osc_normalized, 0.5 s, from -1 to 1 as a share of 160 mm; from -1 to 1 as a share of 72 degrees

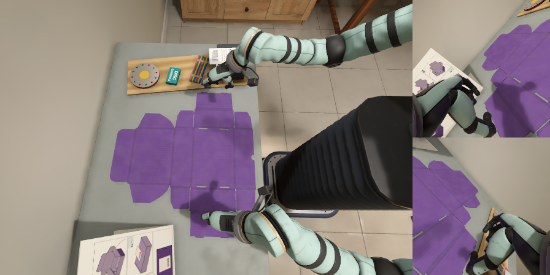R 560 -221 926, -5 0 -100, 100 0 -5, 29, tips 13 10 92, 13 67 92, 5 37 62. L 550 193 931, -5 0 -100, -100 0 5, 26, tips 13 -13 90, 13 -66 91, 5 -37 62. Base. Camera 592 174 1533, 1 -33 -94, -100 -2 0

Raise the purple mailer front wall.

[0.438, -0.090, -0.170, -0.005, 0.057, 0.004, 0.37, 0.000, 0.000, 0.000, 0.000, 0.000, 0.000, 0.000, 0.000, 0.000, 0.480, 0.154, -0.192, 0.000, 0.059, 0.001, 0.36, 0.000, 0.007, 0.008, -0.003, -0.014, 0.002, 0.000, 0.000, 0.000, 0.000, 0.000, 0.000]
